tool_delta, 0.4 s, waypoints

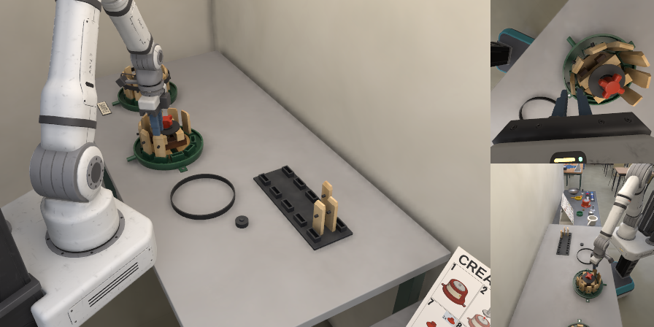R -270 766 1201, 0 100 -1, 17 1 99, 17. Base. Camera 896, -1 60 80, 100 2 0

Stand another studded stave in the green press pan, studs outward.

R356455492500501531506 B500500500
